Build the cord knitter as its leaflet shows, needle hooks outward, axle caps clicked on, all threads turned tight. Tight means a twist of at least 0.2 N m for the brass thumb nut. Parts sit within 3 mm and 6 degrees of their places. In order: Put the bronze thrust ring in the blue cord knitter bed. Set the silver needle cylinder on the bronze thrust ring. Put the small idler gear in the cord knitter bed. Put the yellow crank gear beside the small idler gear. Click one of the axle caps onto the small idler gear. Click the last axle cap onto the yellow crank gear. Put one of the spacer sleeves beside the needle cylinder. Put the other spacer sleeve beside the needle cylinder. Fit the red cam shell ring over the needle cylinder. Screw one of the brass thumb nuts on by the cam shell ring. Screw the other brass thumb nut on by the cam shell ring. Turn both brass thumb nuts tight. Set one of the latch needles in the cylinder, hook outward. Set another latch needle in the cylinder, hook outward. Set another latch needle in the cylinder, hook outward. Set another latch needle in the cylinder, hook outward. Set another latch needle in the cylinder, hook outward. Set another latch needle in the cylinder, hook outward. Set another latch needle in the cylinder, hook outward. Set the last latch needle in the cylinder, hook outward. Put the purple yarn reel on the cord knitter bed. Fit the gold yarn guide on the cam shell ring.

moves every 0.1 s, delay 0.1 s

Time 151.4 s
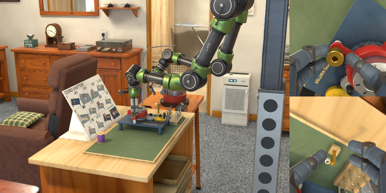C516 R519662835500600500597500526031t500475645i512524646m488524646e607614790 L484668757501600493491507599024t500520645i512479646m488479647e557608695

hold
L501500498
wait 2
R497499492500493501500t500502500i500499500m500499500 L501499496510493502500t500502500
R493498483500483502500t500505499i500496499m500496499 L502498494519487503500
R486497469499468503500t500501500i500499500m500499500 L502497494519482503500
R480496456499456503500 L502495495513480503500i500499500
R474496445497444503500t500498501 L501495498506479502500
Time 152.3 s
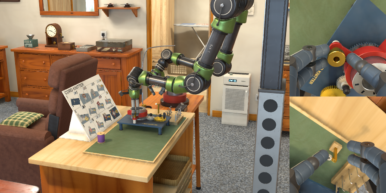C516 R517662831499600500592501539026t500478645i512522646m488522646e606613790 L484668756499600507481493598026t500522646i512480646m488479647e562611690

R469496438496435504500 L501497499502478501500
R467496435495430504500t500499500 L500498500501478500500
R466495434495429505500i500501500 L500500500500479500500
R469494437496434505500m500501500 L501499500500479500500
R473494443497442506500 L501500499500479501500
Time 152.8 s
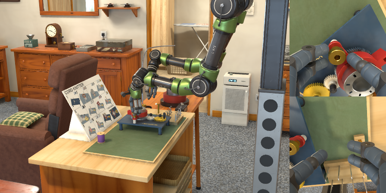C516 R506661809497600494534506594029t500476645i512522646m488522646e592609793 L484667756495599511455488588026t500522646i512479646m488479647e568613687

R480496455497455504500 L502501499500479501500
R486499468498468501500 L502502499500480501500
R492505482498481497500 L501502500500485500500
R496510491499490495500
R499510497499496495500 L500501501500496500500
